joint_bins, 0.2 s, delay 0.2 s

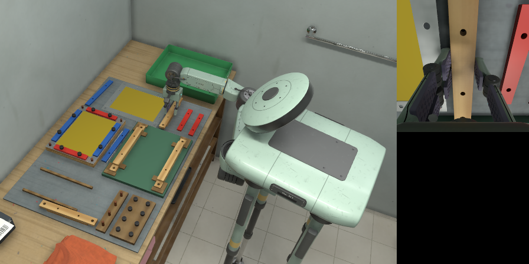R joints 77 99 -85 92 -81 95 -84, 695 -270 38, 0 0 -100, -98 -19 0, 29. Torso joints 572. Base. Camera -70 1006 1457, 29 -63 -72, -85 -51 10

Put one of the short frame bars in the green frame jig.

129 137 133 137 138 130 182 37 128 128 128 128
